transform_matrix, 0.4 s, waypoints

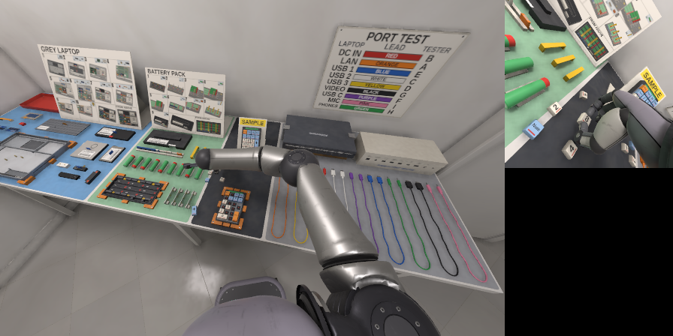R 591 70 36, 0 0 -100, 96 -29 0, 6, tips 15 25 91, 15 51 92, 5 37 58, -8 34 52. Base. Head -8 52. Camera 126 -11 619, 61 -9 -79, -14 -99 0
matrix: 0.290 0.957 -0.002 0.591 0.957 -0.290 0.005 0.070 0.004 -0.004 -1.000 0.036; gripper: 0.006; thumb: 0.015 0.025 0.091; index: 0.015 0.051 0.092; middle: 0.005 0.037 0.058; ring: -0.008 0.034 0.052
base: 0.000 0.000 0.000
head: -0.140 0.909

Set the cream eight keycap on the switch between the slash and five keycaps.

matrix: 0.334 0.942 -0.003 0.477 0.942 -0.334 -0.001 0.043 -0.002 -0.003 -1.000 0.047; gripper: 0.000; thumb: 0.016 0.028 0.089; index: 0.015 0.046 0.090; middle: 0.005 0.037 0.057; ring: -0.008 0.035 0.050
